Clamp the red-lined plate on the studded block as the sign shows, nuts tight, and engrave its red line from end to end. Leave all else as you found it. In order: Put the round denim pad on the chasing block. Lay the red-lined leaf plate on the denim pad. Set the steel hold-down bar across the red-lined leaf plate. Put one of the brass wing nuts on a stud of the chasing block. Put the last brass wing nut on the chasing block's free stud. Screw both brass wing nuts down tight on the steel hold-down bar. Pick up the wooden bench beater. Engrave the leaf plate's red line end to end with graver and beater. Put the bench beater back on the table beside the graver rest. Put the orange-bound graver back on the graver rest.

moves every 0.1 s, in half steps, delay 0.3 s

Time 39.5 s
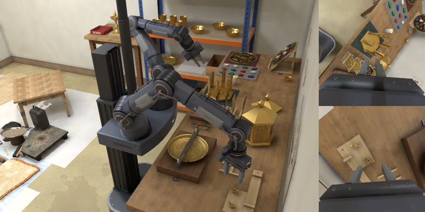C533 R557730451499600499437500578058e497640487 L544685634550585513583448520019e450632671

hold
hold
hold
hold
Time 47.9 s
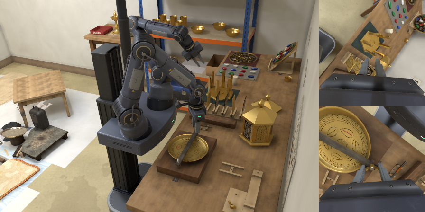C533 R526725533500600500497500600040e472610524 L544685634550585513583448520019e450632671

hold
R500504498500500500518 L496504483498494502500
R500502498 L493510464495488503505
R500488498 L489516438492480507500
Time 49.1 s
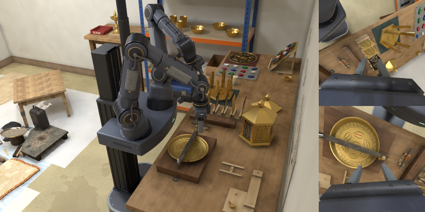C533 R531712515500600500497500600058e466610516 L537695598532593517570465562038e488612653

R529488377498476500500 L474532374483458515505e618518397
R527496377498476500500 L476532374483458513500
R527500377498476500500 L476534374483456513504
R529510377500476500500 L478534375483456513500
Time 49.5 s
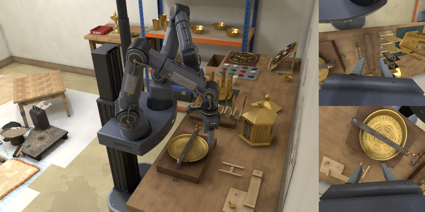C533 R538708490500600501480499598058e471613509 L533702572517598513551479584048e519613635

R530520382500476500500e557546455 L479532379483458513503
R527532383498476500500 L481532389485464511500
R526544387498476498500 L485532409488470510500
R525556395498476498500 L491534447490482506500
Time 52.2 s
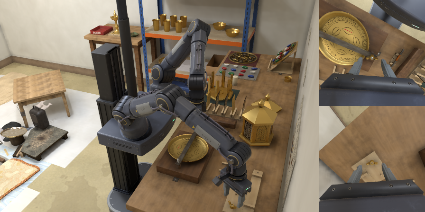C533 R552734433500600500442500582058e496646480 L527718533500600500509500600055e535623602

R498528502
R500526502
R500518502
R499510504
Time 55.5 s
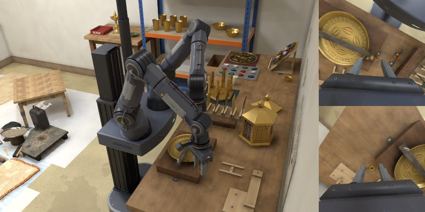C533 R519720467501600499460501591040e461613501 L527718533500600500509500600055e535624602

R463502537
R484518515502502502500
R497518503
hold
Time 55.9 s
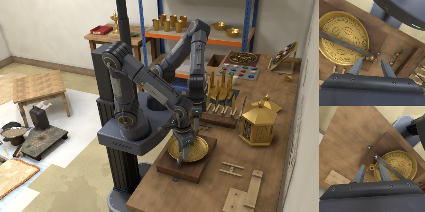C533 R505715481501600500467501594040e445610504 L527718533500600500509500600055e535624602

hold
hold
hold
hold
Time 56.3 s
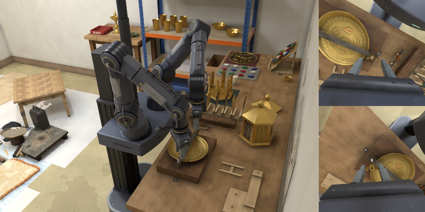C533 R505718481500600500467499594040e447610504 L527718533500600500509500600055e535624602

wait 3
R490502500
R484508499
R486512499
R494516501
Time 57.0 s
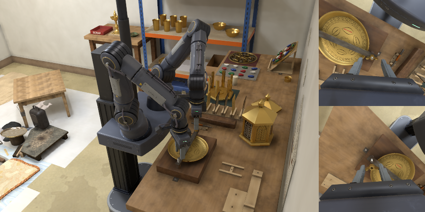C533 R504718481500600500467500594040e447610504 L527718533500600500509500600055e535624602

R498518502
R500518502
R500518502
R500520502498508500500
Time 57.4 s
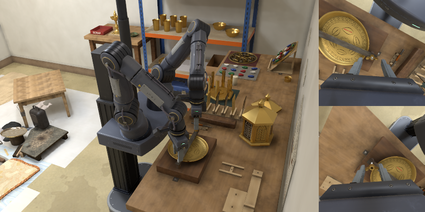C533 R502721481500600500467499594040e448611503 L527718533500600500509500600055e535624602

R500514502498546500500
R500504502500582500500
R500502502500566498500
hold
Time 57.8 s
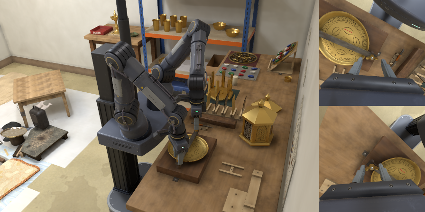C533 R502725481500600500479500598040e452611503 L527718533500600500509500600055e535624602

hold
R500502502500502500500
hold
hold
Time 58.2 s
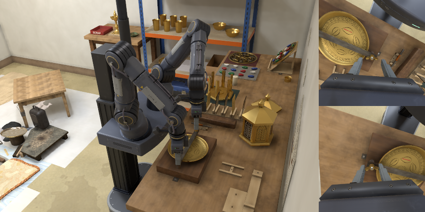C533 R502725481500600500508500600040e452611504 L527718533500600500509500600055e535624602

R500502502500500500516 L500514502e509508496
L500528502e513512488
L499536504e511512486
R504502501 L502532500e509512486
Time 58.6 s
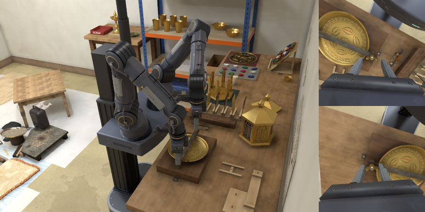C533 R502725481500600500509500600040e452611504 L527719533500600500509500600055e536624602

R524502491 L521518490
R544502477500498500500 L540504476
R547500455498494498500 L535500462500494500500
R525500440498488498500 L517502450500488500500
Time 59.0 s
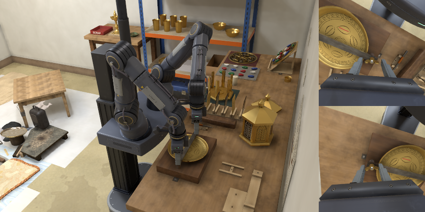C533 R503725481499600501509499600041e454611504 L528725532500600500509500600055e538627599

R494498450498486498500 L492500451500486500500
R477498462498486498500 L477498462500486500500
R468496479498486500500 L466498478500486500500
R463498492500486500500 L461498492498486500500
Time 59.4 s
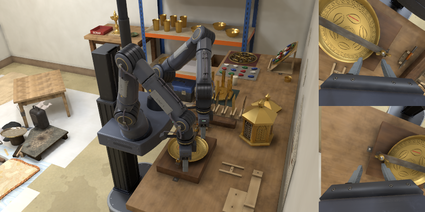C533 R509726470500600500502500600056e460613501 L533726523500600500502500600055e539631592

R460498504500486500500 L458500503498486500500
R460500514500486500500 L460500514500486500500
R471500529500486500500 L471498529500486500500e493486513
R487498540500486500500 L487498540500486500500e498484526
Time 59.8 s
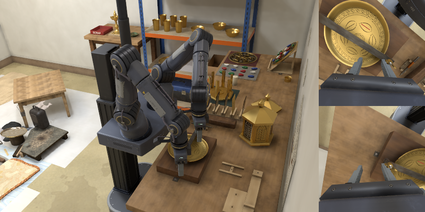C533 R502725467500600500492500600056e455612500 L525726520500600500492500600055e535630588

R506498546500484502500 L507498544500484500500e503486533
R519498543500484502500 L521500543500484500500
R536498532500486500500 L538500533500486500500
R547498520500486500500 L547500520500486500500
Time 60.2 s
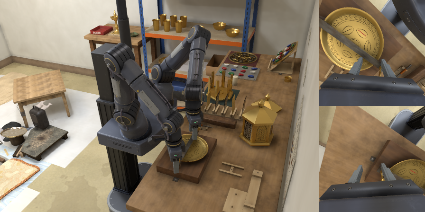C533 R498726474500600500481500598056e450611501 L522726526500600500482500598055e534627592

R550500505500486500500e545506501 L550500505502486500500
R547500490500486498500e545508500 L547500492500486500500
R534498475500486498500e534508493 L534500475500486500500
R518498463500486498500 L518498463500486498500
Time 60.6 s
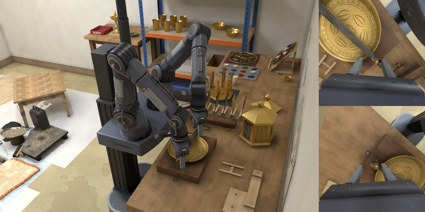C533 R507726478499600500471500596057e457612502 L531726530500600500471500596056e536626597

R498500461500486500500 L498498461500486498500
R481500465500486500500 L481498465498486500500
R466498476498486500500 L465498474498486500500
R460498485498486500500 L458500485500486500500
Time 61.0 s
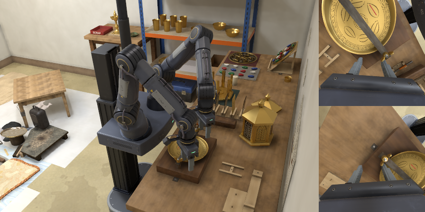C533 R511726472500600500461500592057e462614500 L536726524500600501461499592056e537629592

R459498499500484500500 L459500501500484500500
R463500519500486500500 L467500520500484500500
R474498537500486500500 L474498535498486500500
R486498546500486500500 L486498544500486500500
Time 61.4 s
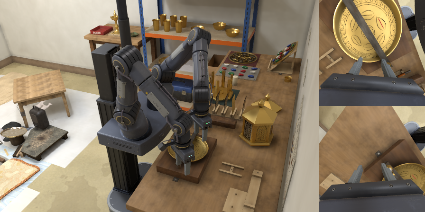C533 R504726468500600500452500588056e457613499 L529726520500600501452500588055e533628588

R507498544500484500500 L504500546500486500500e505488532
R526500540500484500500 L526500542500486500500
R539500535500486502500 L541500536500486500500
R545498528500486500500 L547500527502486500500
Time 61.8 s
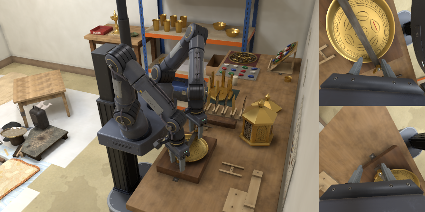C533 R502726475501600500443500582056e452612501 L526726527500600500443500582055e531624593

R545498508500486500500 L545500508502486500500
R540498486500486500500 L538498486500486500500
R529500471500486498500 L527498471500486500500
R516500463500486498500 L516500465498486498500
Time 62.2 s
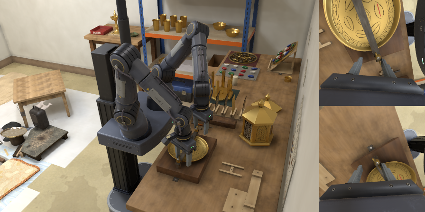C533 R510726480500600500434500575057e458612501 L534726532500600500435500576056e534624597

R496500462500486500500 L496500462498486498500
R476498468500486500500 L477498466500486500500
R465498474498486500500 L467498474500484500500
R461498483498486500500 L461498483498484500500
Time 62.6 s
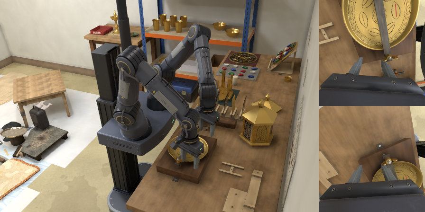C533 R514726473500600500427499568057e462614498 L538726526500600500427500569055e534627592

R460500504500486500500 L460500506498486500500
R464500525500486500500 L464498525500486500500
R477498538500486500500 L477498538500486500500e493486523
R492498547500484500500 L490498545500486500500
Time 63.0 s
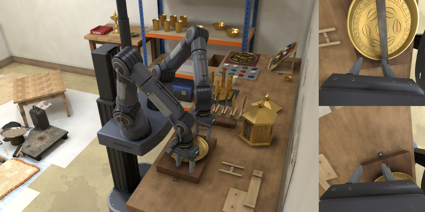C533 R507726470500600500420500560056e457614497 L531726522500600500420500561055e530626589

R509498551500484500500 L510500549500486502500
R522498548500486500500 L522500548500486502500
R535500538500486500500 L535500538502486500500
R542500523500486500500 L542500523502486500500
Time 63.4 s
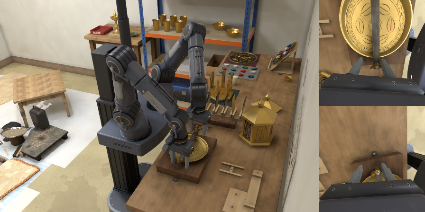C533 R505726478500600500414500551056e453612499 L529726530500600499415501552055e529622594

R543500501500486500500 L545500501500486500500
R540498486500486500500 L539500488500486498500
R524498473500486500500 L524498473500486498500
R506498462500486500500 L506498462500486500500
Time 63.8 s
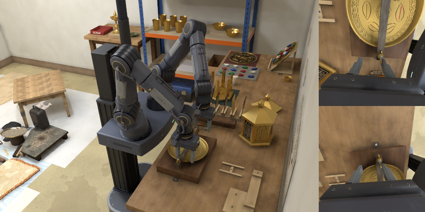C533 R512727483500600500409500542057e459613499 L536727535499600500410499543056e531622598

R490498459500486498500 L490500459498484500500
R482498461500486498500 L481500463498484500500
R471500475498486500500 L471498475500486498500
R462500494498486500500 L460500494500486500500
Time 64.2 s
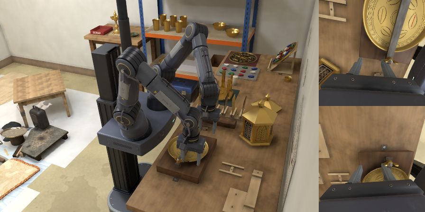C533 R515726476500600500405500533056e461615497 L539727528500600500406500533055e531624593

R456498513500484500500 L456500513500486500500
R462498526500484500500 L461498528500486500500e472478508
R475500540500486502500 L475498540500486500500e466474515
R493500550500486500500 L493498550500486500500e470474524
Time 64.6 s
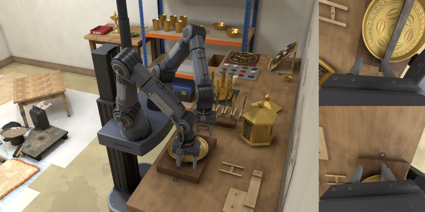C533 R509727473501600500403500523056e456614496 L533727526500600500403500523055e527623590

R507500555500486500500 L509500553500486500500e476478526
R510498547500486500500 L512500548500486500500e477482520
R491498512 L491500514e469488493
R470498479 L468500479e460496469
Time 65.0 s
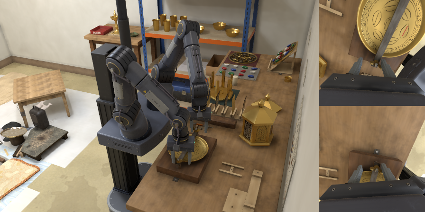C533 R506727482500600500401500512056e453613498 L530727534500600500401500513055e521618594

R469498473500500500500 L469498473e469500471
Le486502487
hold
hold
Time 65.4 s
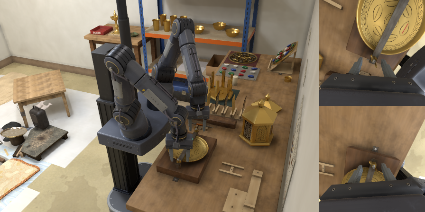C533 R502727481500600500400500509056e450612499 L527727533501600500400501509055e514616590

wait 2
R500498502500500500460 L500498502500500500460
R500498502500500500460 L500498502500500500460
R500500502500500500460 L500500502500500500460
L498500502500500500460
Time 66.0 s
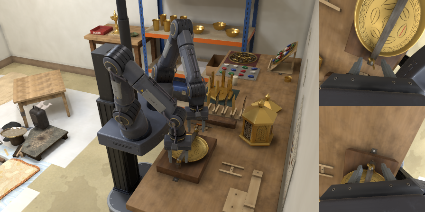C533 R502727481500600500400500508056e450612499 L527727533500600500400500509055e513616590

L500498502500500500467
L499498504
hold
R499498504500500500460
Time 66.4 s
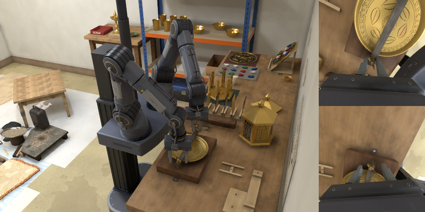C533 R502727480500600500400500508056e450612499 L527727533500600500400500509017e514617590

R499498504500500500461
hold
hold
hold
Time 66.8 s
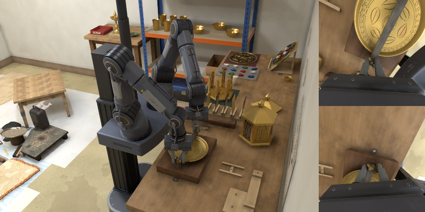C533 R502727481500600500400500508018e450612499 L527727533500600500400500509016e514617590

R500498502500524500500 L500498502500522500500
R500498502500564500500 L500498502500564500500
R500498502500596500500 L500498502500596500500
R500498502500604500500 L500498502500604500500
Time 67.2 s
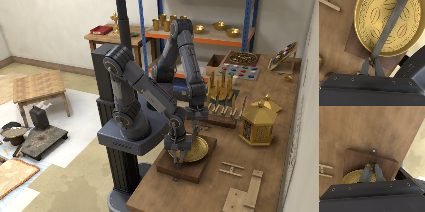C533 R502727481500600500400500510016e450612499 L527727533500600500401500511016e514617590

R500498502500608500500 L500498502500608502500
R500498502500608500500 L500498502500608502500
R500498502500608500500e511496515 L500498502500606500500e540514513
R500498502500608500500 L500498502500606500500
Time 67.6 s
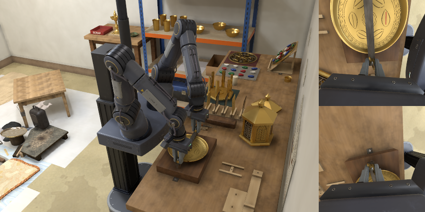C533 R502727481500600500428500570016e451612500 L527727533500600500429500570016e521618593

R500496502500608500500 L500498502500608500500
R500496502500608500500 L500498502500610500500
R500496502500608500500 L500498502500608500500
R500496502500608500500 L500498502500606500500
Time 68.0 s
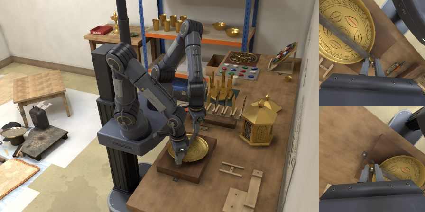C533 R502727481500600500498500600016e453611503 L527727533500600500498500600016e528621595

R500496502500606500500 L500498502500606500500e537522510
R500496502500610500500 L500498502500610500500
R500496502500608500500 L498498502500608500500
R500496502500610500500 L498498502500610500500
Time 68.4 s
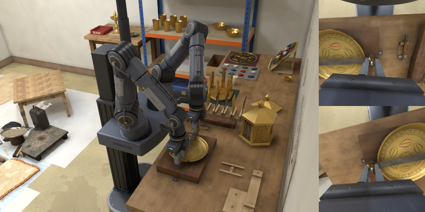C533 R502727481500600500569500573016e455611505 L527727533500600500569500572016e535625597

R500496502500610500500e522496523 L498498502500610500500
R500496502500610500500 L498498502500610500500
R500496502500612500500 L500498502500612500500
R500496502500612500500 L500498502500614500500e535532508
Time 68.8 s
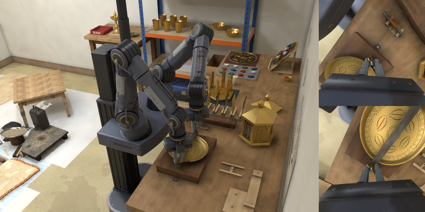C533 R502727481500600500600500505017e458610508 L527727533500600500600500505017e541629599

R500496502500612500500 L500498502500612500500
R500496502500616500500 L500498502500616500500
R500496502498616500500 L500498502500616500500
R500496502498618500500 L498498502500618500500
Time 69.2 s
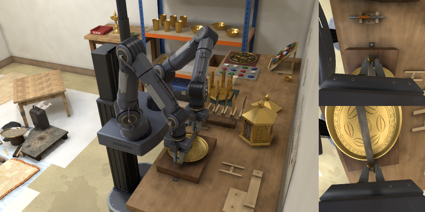C533 R502727481500600500576500435017e462609514 L527727533500600500575500434017e547635600

R500496502500596500500 L500498502500596500500e526530504
R500496502500554500500 L500498502500556500500
hold
hold
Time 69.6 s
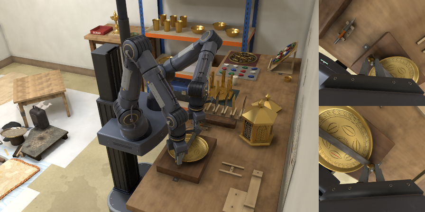C533 R502727481501600500511500401020e469610521 L527727533500600500511500401021e552640601

hold
hold
R498496500
R498496500500512502500
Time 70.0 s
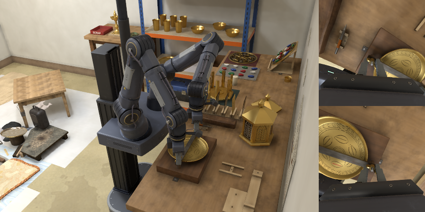C533 R503727481501600500500500400022e469610521 L527727533500600500500500400023e553641601

hold
hold
R498496500500496500500 L498498502500494500500
R498496500500482500524 L498498502500482500523
R498496500498484500500 L498498502500486500500
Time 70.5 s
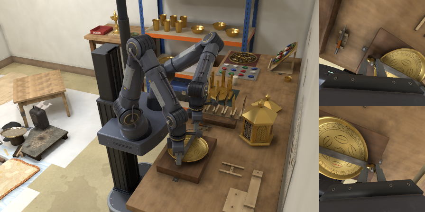C533 R503727481500600500500500400022e469610522 L527727533500600500499500400023e553641601

hold
hold
hold
hold
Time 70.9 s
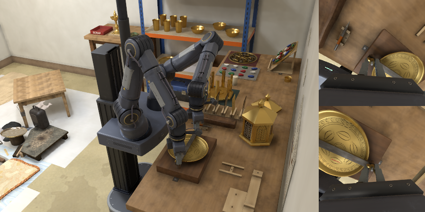C533 R502727480501600500511500401025e468610520 L527727533500600500510500401031e552640601

R500496502 L500496502
R500480502 L500482502
R503462503500502500503 L498464502
R523444499499504496500 L498444502
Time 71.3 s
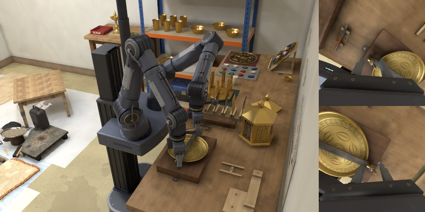C533 R502727480500600500509500400046e468610521 L527727533500600500508500400046e552640601

R550434494498508491510 L500432502
R584430490495512487500 L500438502
R607434488494514482515 L498454502
R614438494492514480500 L498478502
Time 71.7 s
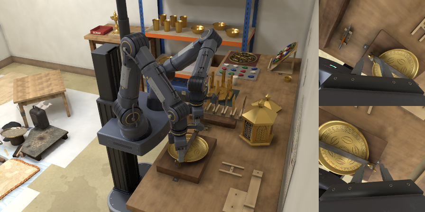C533 R508716480504600499506499400046e463608523 L527717533500600500508500400046e549636604

R615436500492516478500
R614434512492516478500 L500498502
R614432521495516476500
R610432530495516476500
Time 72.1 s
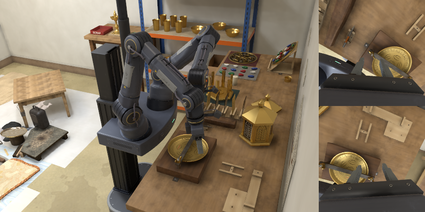C533 R531703478517598493495494400061e469609529 L527711533500600500508500400046e548634606

R605432535495516476503
R605430543495516474500
R602430547495514476500
R601428555495514474500
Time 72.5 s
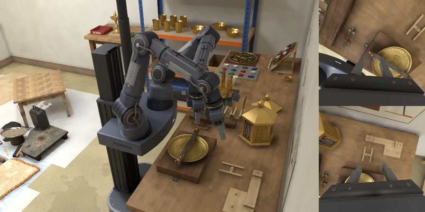C533 R555689484531594486482492402061e475612536 L527710533500600500508500400046e548634606

R593432561497514475500e536528559
R585434570499514475500e543540577
R582434577499514477500e545548585
R570440574498514479500e542554581
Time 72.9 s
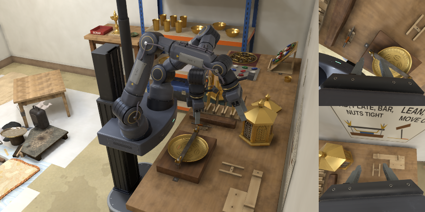C533 R576674495545587480470494405064e482616546 L527711533500600500508500400046e548634606

R556450563498510481500e549568578
R540464550499506485500e549574568
R526476532500504490500e539562545
R511488515e524536522
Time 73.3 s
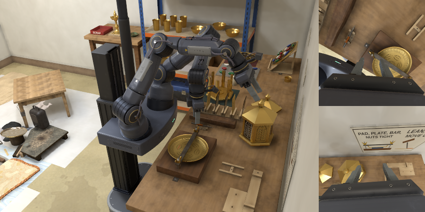C533 R591662510555579474460498408064e491628564 L527711533500600500508500400046e548634606

R501494504
hold
hold
hold
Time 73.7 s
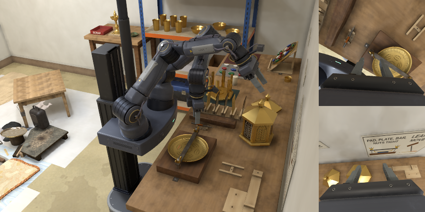C533 R595659515558577473458500409064e497636570 L527710533500600500508500400046e548633606

hold
R497500497 L496500499
L497500497
R496500499
L498498500
hold
